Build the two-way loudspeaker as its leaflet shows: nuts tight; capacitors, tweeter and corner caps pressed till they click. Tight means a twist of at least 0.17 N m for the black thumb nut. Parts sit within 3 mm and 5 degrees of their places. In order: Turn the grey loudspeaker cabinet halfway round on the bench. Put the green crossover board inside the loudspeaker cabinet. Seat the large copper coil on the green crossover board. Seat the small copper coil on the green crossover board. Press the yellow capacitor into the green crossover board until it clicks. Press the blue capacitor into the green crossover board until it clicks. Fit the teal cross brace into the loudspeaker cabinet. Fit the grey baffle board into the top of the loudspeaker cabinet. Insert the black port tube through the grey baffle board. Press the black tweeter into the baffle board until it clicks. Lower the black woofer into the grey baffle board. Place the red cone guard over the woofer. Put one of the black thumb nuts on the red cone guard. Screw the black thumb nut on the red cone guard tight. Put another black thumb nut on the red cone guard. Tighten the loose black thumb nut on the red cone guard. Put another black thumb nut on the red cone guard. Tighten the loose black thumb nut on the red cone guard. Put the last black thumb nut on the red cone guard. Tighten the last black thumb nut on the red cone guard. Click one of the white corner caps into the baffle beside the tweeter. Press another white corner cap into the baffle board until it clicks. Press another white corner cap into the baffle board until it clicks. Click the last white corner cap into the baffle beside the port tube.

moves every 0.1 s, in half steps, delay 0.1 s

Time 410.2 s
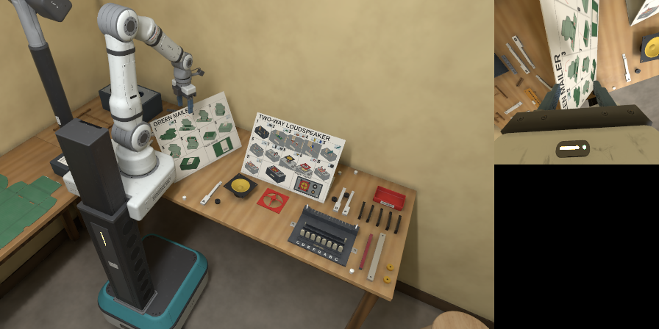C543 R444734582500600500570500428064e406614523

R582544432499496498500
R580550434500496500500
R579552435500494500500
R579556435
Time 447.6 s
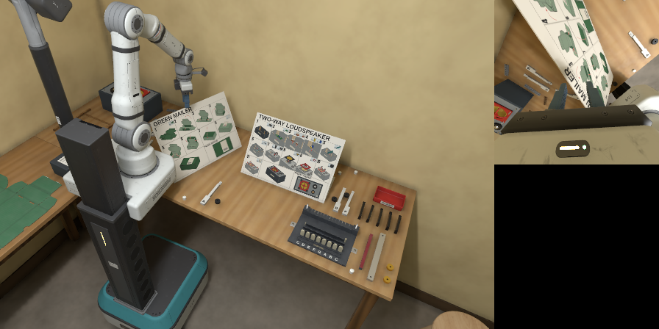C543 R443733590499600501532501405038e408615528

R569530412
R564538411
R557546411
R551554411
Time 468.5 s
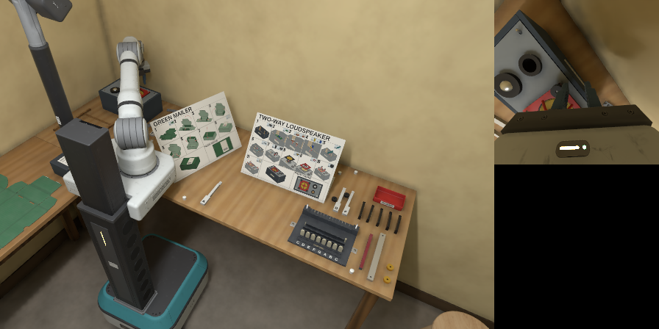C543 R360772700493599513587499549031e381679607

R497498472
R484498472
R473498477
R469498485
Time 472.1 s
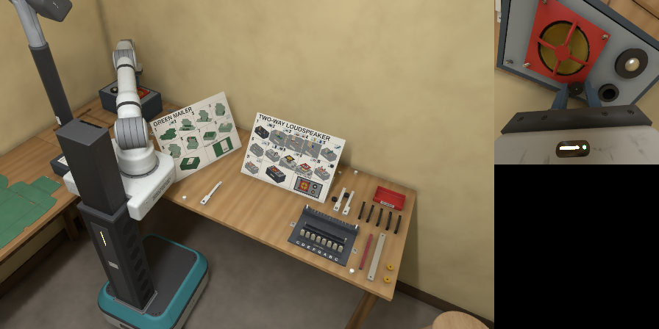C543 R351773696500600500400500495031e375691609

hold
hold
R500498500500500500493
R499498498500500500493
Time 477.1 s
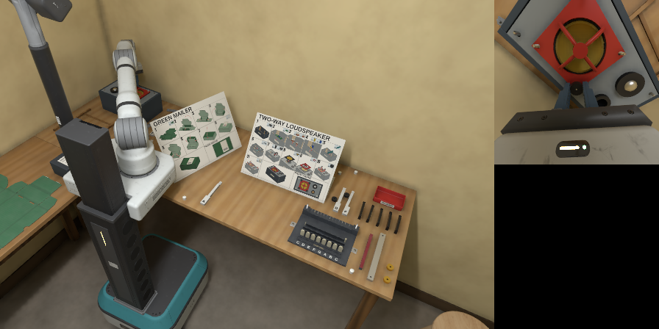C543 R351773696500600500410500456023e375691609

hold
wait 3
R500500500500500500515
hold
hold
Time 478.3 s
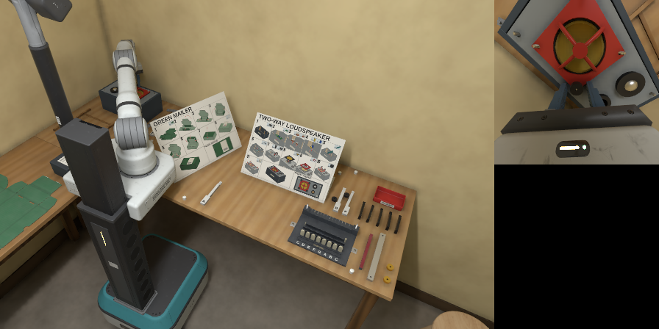C543 R351773696500600500410500456038e375691609

R500468497
R504450495500498500500
R516436478500496500500
R535428457500492500500
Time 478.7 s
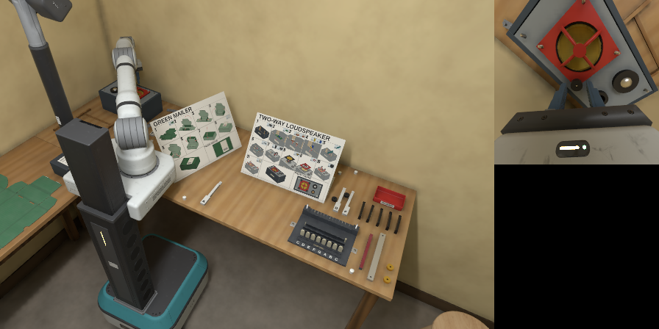C543 R352766695500600500410500455038e376683607

R552430435500488500500
R561438421500486500500
R563450414500486500500
R568458413500486500500
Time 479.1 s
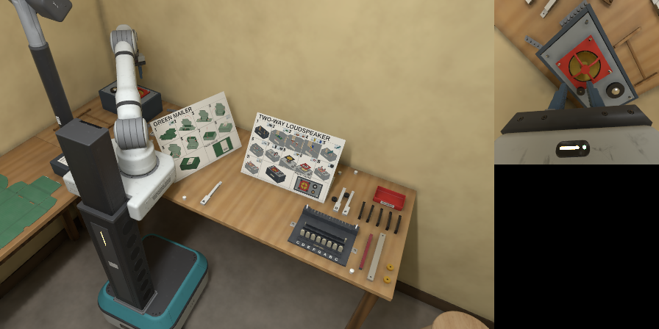C543 R363753682500600501415500448038e383657596

R568462410500484500500
R570466409497484500500
R570470409497484500500
R571472411499484498500
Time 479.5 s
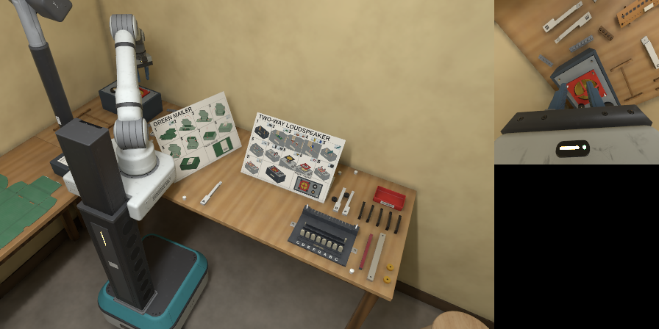C543 R377745664500600501421500439038e391639582

R571474411500484500500
R571474408500484500500
R571476408497484500500
R570478409497484500500
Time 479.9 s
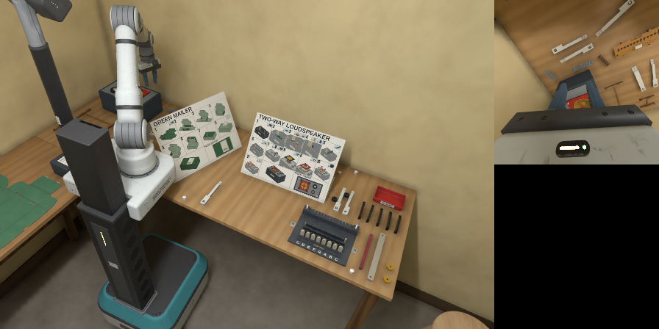C543 R392740645500600501428500430038e398627566

R570480409499482498500
R571480408499480498500
R571480408500480500500
R571484408498480501500
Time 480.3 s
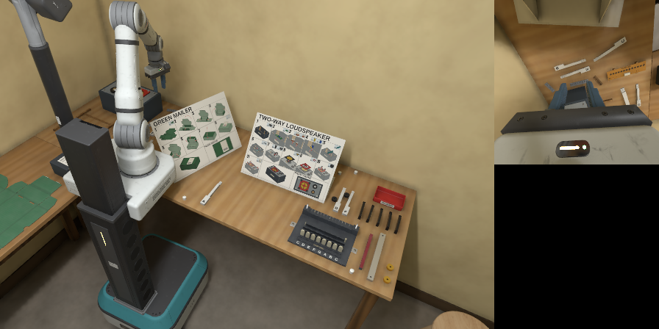C543 R407736626500600501438501421038e403620550

R571486408497478500500
R571488408499476498500
R571490408499474498500
R570492406500472500500
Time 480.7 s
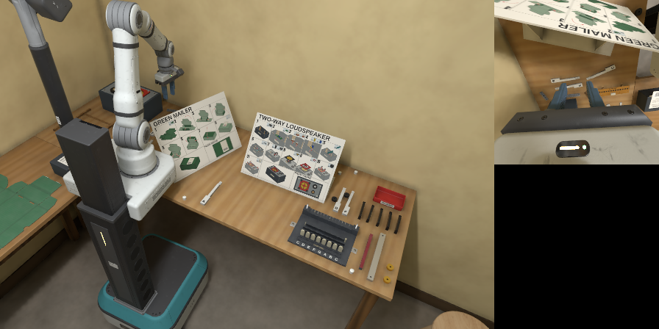C543 R421733607500600501452500412038e405616535

R570496406500472500500
R571498408499470498500
R571502408499466498500
R571508408499464498500
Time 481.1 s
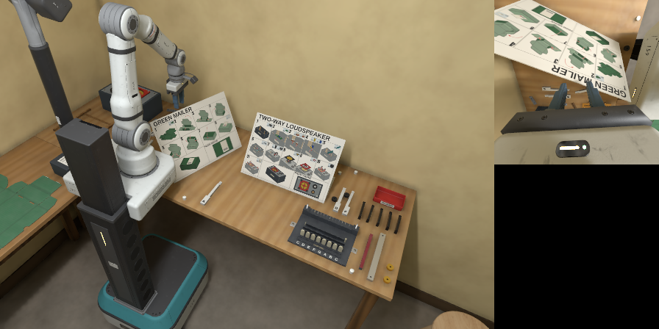C543 R436733588500600501471501404038e404614523

R571512408499464498500
R571516408499462498500
R571518408499462498500
R571520408499462498500
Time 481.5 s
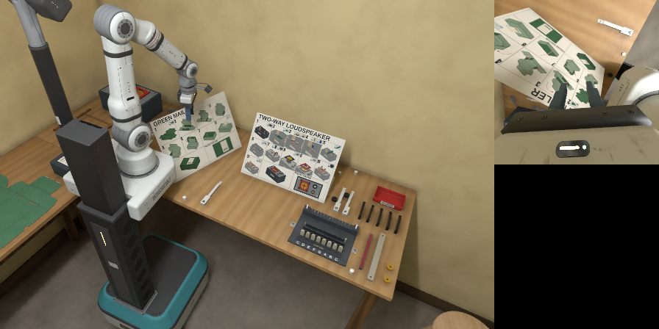C543 R450735569500600501497501400038e404613519

R573522410497462500500
R573526410497462500500
R574526408499462498500
R574526408500462500500
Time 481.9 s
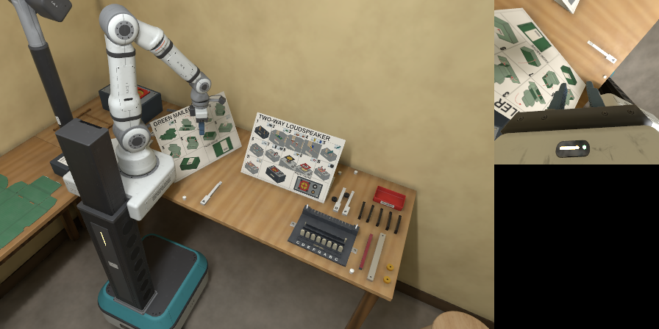C543 R465740550500600501524501403038e410614520

R573528410499460498500
R574530411499460498500
R574530411499462498500
R574530408499462498500
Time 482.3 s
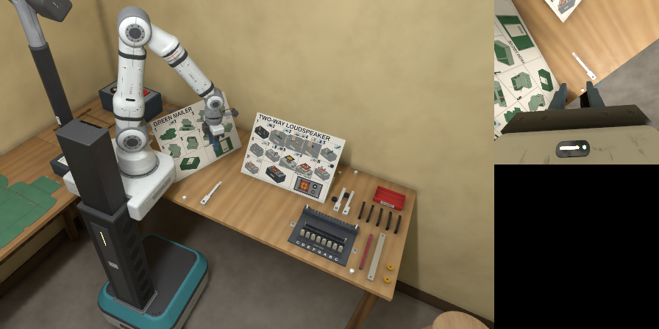C543 R479746532500600501550501413038e423616519

R574530408499462498500
R574532408499462498500
R575532410499462498500
R574534408499462498500
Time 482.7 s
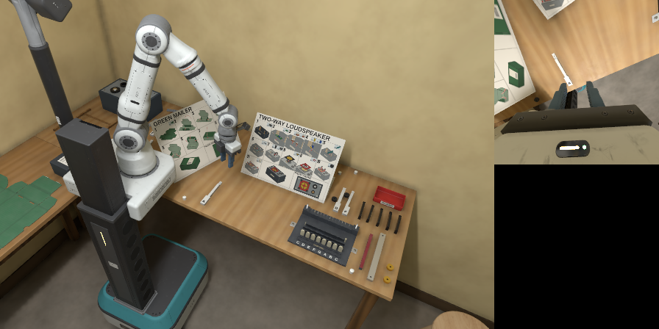C543 R493752513500600501571501429038e439621513

R573534410499460498500
R573534410499460498500
R575534410499462498500
R575534410499462498500
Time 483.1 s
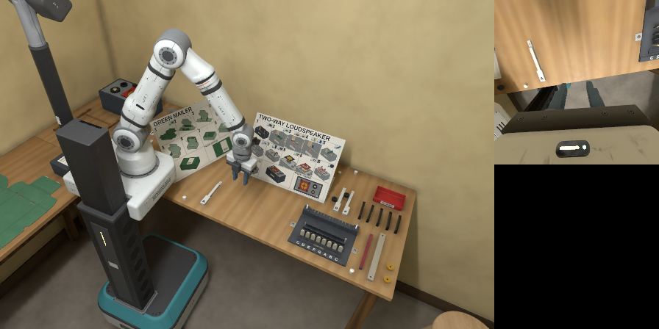C543 R508759495500600501588500452038e453629504

R573534410500462500500
R573534410498462501500
R573536410499462498500
R574536411499462498500
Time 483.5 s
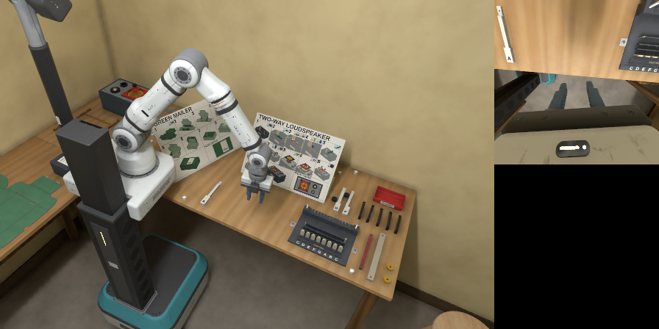C543 R522766476499600501597501477038e465640493

R571534411499462498500
R571534411499462498500
R571534411499462498500
R571534411499462498500
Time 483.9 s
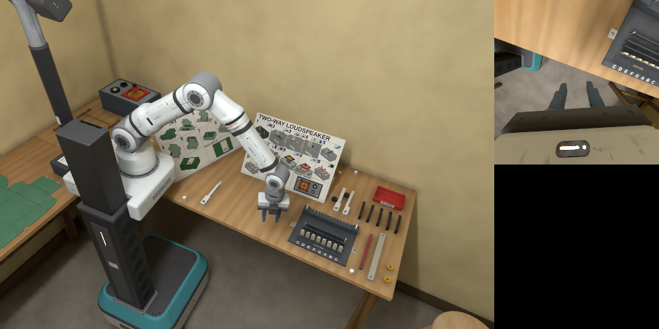C543 R537773458499600500600500504038e475654483

R571534411499462498500
R571534411500462497500
R566532417502464499500
R560530426500468500500
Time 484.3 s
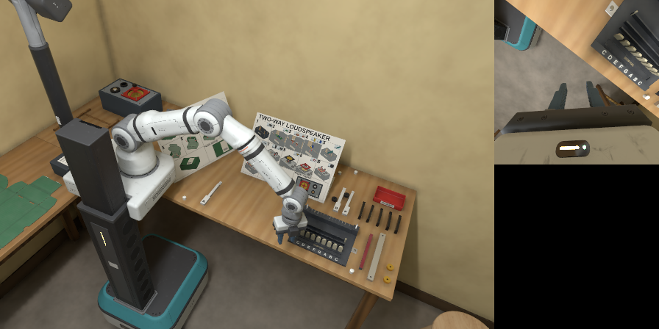C543 R551779440500600501595500531038e482674473

R547524443499474498500
R532516462499484498500
R517506480499492498500
R507502492
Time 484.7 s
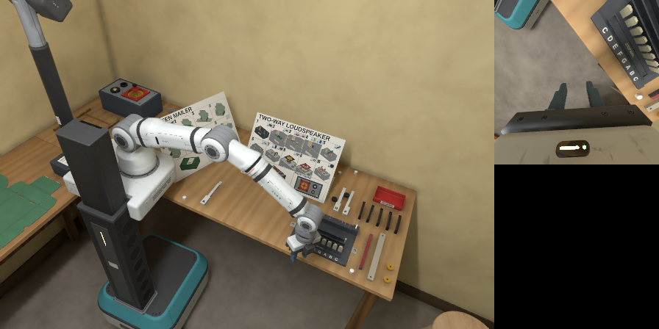C543 R560784429499600501589500546038e486688469

hold
hold
hold
B498500498
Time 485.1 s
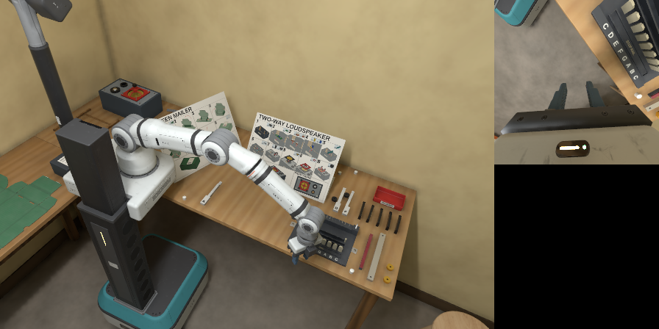C543 R560784428500600500589500546038e486688469

B493500493
B486500484
B479501472
R498500494 B472501461
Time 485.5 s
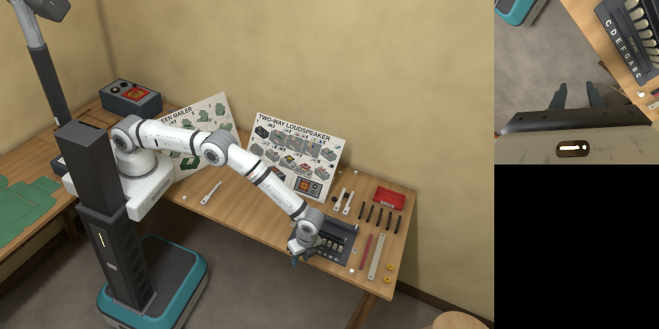C543 R558784423500600500589500545038e483688462

B466501452
R498500497 B460502444
B455503436
B451504429
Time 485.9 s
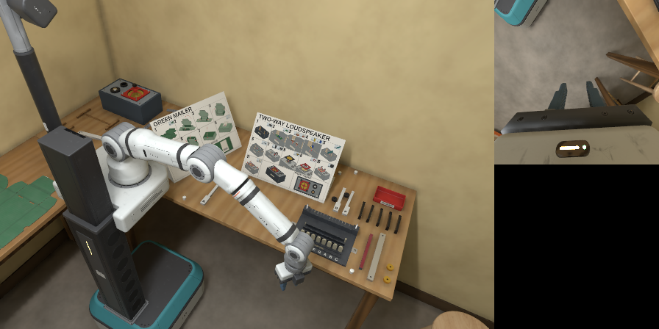C543 R543784394500600500593500536038e471688438

R499500498 B449505426
B448506425
B449507425
B451509429
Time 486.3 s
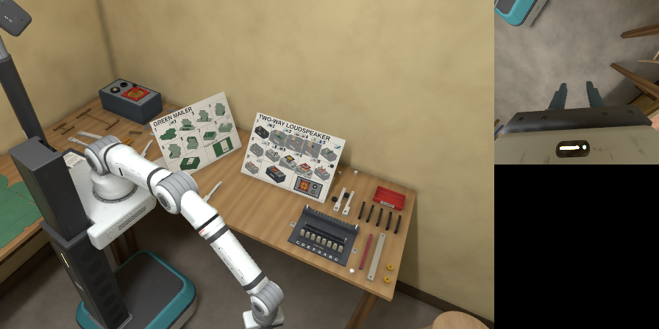C543 R514784351500600500598500520038e450688406

B453510435
B456511446
B460513457
R501500502 B466514467
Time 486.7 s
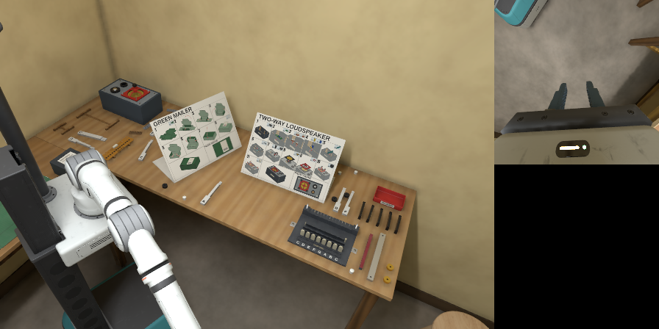C543 R478784312500600500600500502038e426688379

R505500504 B471515478
B477516488
R504500502 B484517496
B491517503
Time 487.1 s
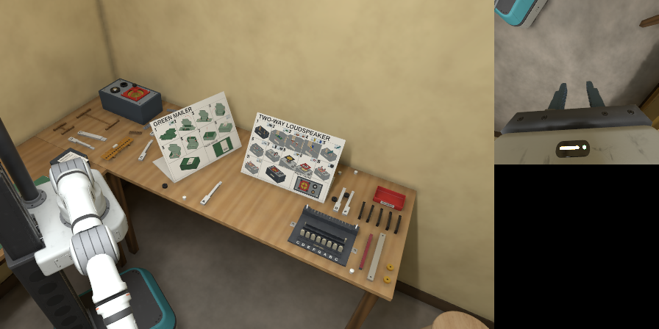C543 R458784295500600500600500494038e415688368

R504500505 B499518502
B507517495
B515517478
R499500498 B521515456
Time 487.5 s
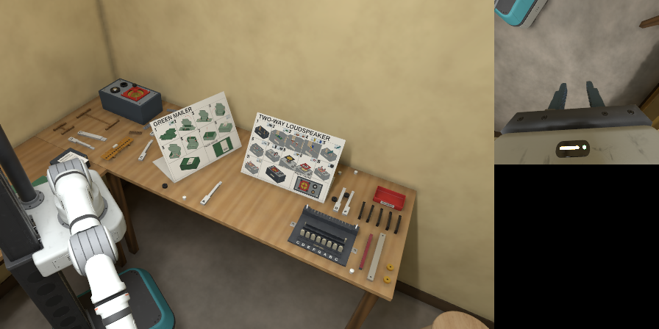C543 R463784300500600500600500496038e419688373

B528513438
R496500498 B535512422
B542510410
R500502500 B547509400
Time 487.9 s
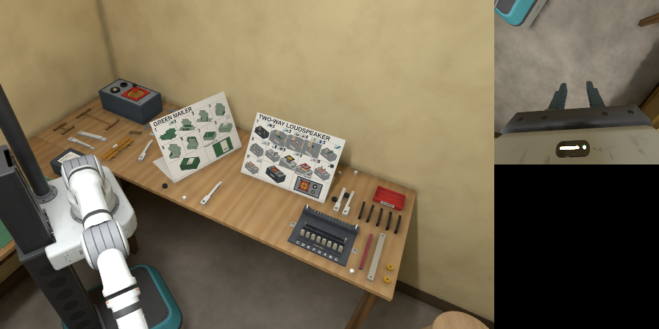C543 R463784299500600500599500489038e425688374

R499500498 B552507391
R499500498 B556505382
B559503376
R498500501 B562502372
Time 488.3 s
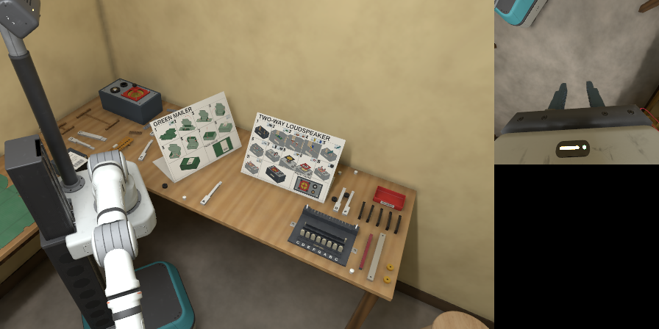C543 R456784294500600500596500474038e430688375

R497498500 B563500369
B564498368
B562498370
B561496373
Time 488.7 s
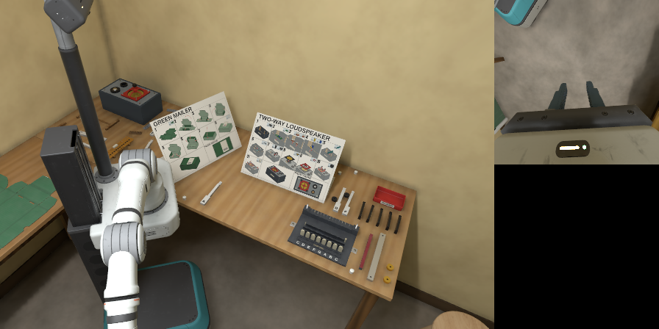C543 R444784290500600500589500455038e434688375

B560493378
B555495390
B548497402
R495496504 B544494413
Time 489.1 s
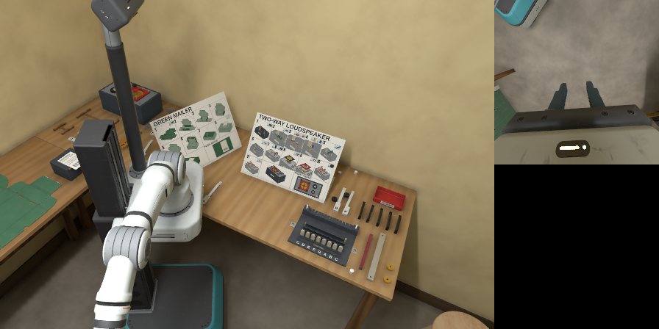C543 R427784289500600500577500437038e435688373

R506504495 B537494425
R508504497 B528497440
B521496452
R499500498 B514495467
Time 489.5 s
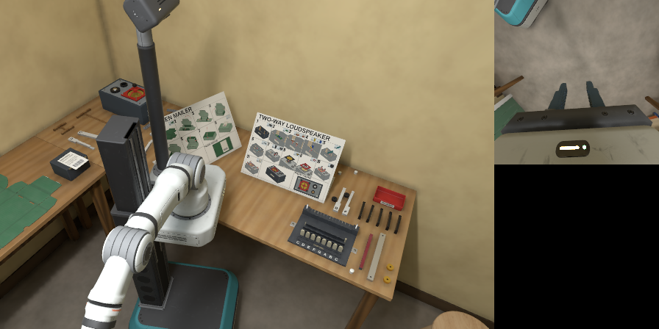C543 R414783290500600500567500426038e435688372

R508506494
B501496492
R500496503 B500495501
B500495510
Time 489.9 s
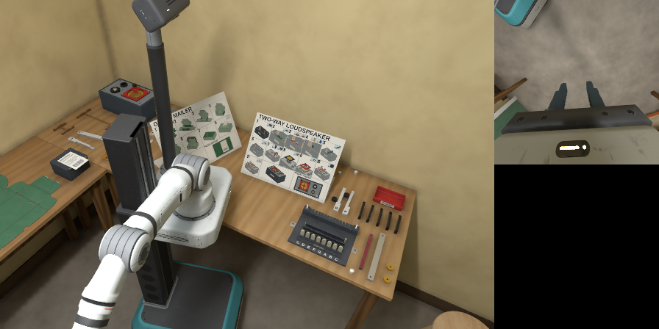C543 R411784291500600500565500424038e434688372

B499495520
B499495532
R502500499 B499495542
B499495550
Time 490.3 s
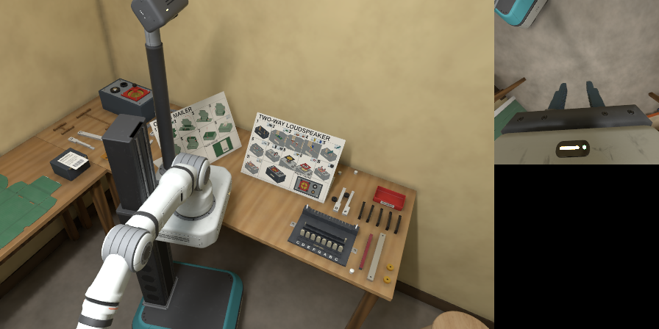C543 R418784289500600500567500426038e439688372

R504500499500498500500 B499494557
B499494564
B498493570
R503500500 B497492577
